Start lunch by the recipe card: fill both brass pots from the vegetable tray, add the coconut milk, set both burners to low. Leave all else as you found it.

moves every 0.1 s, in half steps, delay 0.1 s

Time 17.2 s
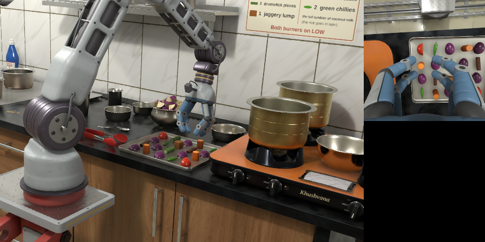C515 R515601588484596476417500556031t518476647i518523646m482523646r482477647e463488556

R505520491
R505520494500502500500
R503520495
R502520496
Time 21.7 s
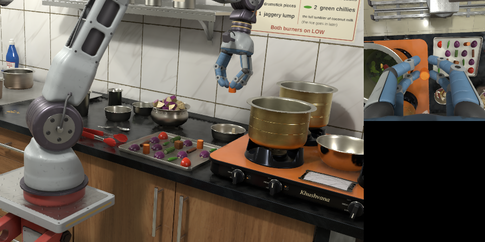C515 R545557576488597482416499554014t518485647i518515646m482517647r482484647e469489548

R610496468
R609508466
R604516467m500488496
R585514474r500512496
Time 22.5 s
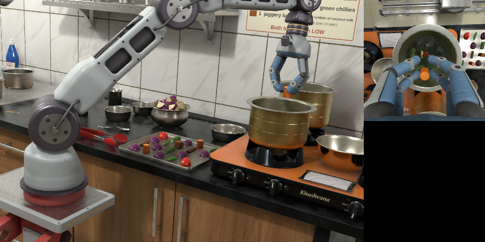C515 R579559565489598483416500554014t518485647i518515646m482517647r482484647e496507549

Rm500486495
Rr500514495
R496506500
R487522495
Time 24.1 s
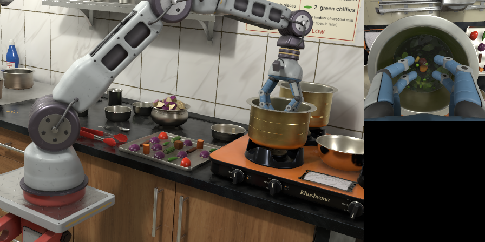C515 R573572566489598483416500553039t518472647i518528646m482526646r482474646e490502548

R454420542t500503500i500498500m500499501r500501501
R439434559497502501500t500502500m500498500r500502500
R427458568496502503500t500505499i500493499m500492499r500508499
R422490575t500502500i500499500m500498500r500502500
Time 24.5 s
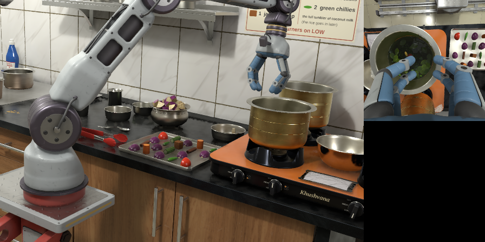C515 R561558577488597481416500554034t518475646i518525646m482525646r482475646e482496552

R423518573498502504500i500498500m500498500r500502500
R424538571496502503500t500505499i500494498m500494498r500506498
R430556568t500501500i500500501m500501500r500499500
R433566565499500502500i500501501
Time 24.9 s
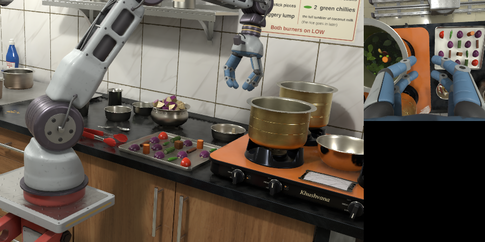C515 R545565593487597479416501555026t518479646i518521645m482520645r482480645e473493557

R436574560498502504500t500498501m500503501r500497501
R441578555
R444584552499502502500
R448588550499502502500
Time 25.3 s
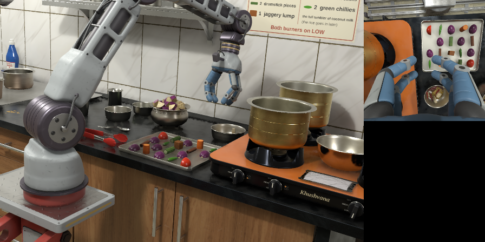C515 R533582605485596477417500556030t518477647i518523647m482523646r482477646e470494563

R451592547496502503500
R457592541
R464588536
R474570525
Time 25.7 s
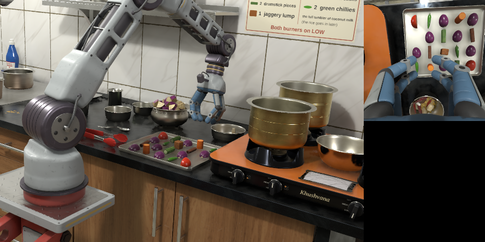C515 R523601614484596475417501556030t518477647i518523647m482523646r482477646e472498572

R483550516
R492522507
hold
hold
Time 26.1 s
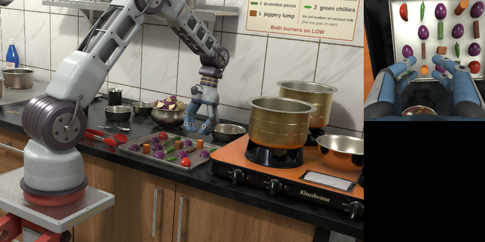C515 R521608616484596476417500556030t518477647i518523647m482523646r482477646e472500574

hold
hold
hold
R502514501
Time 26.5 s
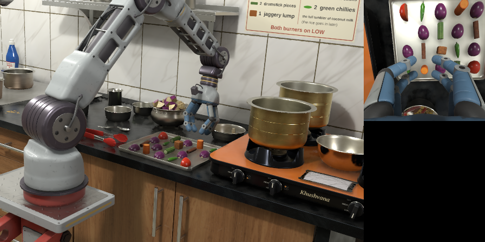C515 R521608616484596476417500556030t518477647i518523647m482523646r482477646e472500574

R504528502
R502538501
R502536501
R500532500
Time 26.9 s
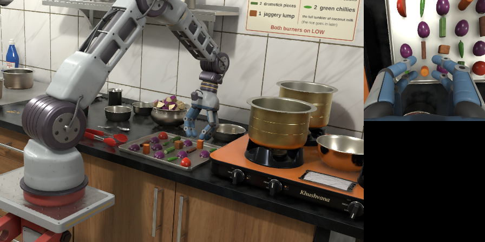C515 R521615616484596476417500556030t518477647i518523647m482523646r482477646e475503576

R500524500t500502500i500498500m500499500r500501500
R500514500t500505500i500495500m500496500r500504500
R500510500t500505500i500495500
Rt500505500i500495500m500496500r500504500
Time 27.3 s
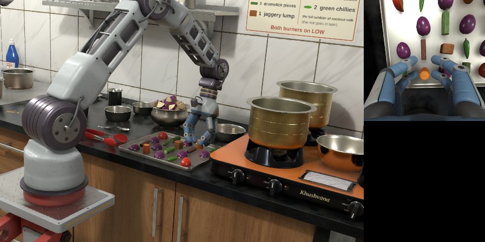C515 R521618616484596476417500556023t518481647i518520647m482521646r482479646e476504577

Rt500504500i500495500m500496500r500504500
Rm500496500r500504500
Rt500503499i500496499m500497499r500503499
Rt500505498i500492497m500492497r500508497
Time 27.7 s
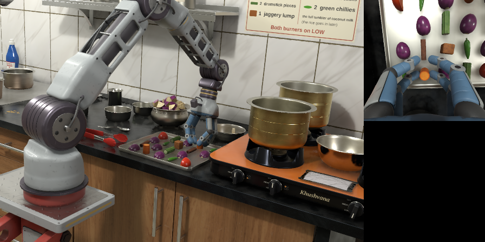C515 R521618616484596476417500556014t518485647i518515647m482518647r482482647e476504577

R500498500t500500501i500500499m500497500r500503500
R500488500t500499501i500502501
R500476500m500497501r500503501
R500462500t500499500m500496500r500504500
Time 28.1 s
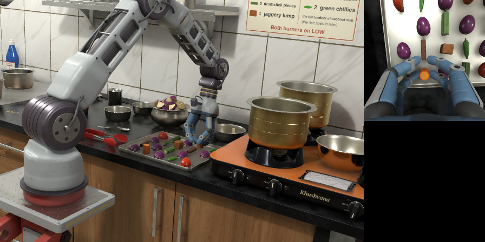C515 R521616616484596476417500556012t518486647i518514646m482518647r482482647e475503576

R500454500m500495499r500505499
R500456500
R500470500m500494498r500505498
R500484500r500506498
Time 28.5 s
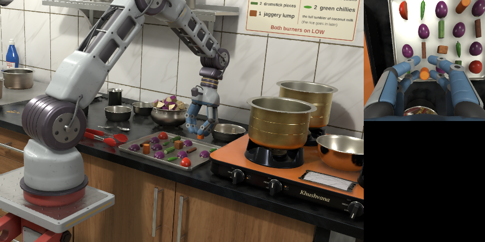C515 R522608616484596476417500556014t518485647i518515647m482517648r482483648e472500574

hold
Rm500493498r500506498
Rr500507498
Rm500492497r500507497
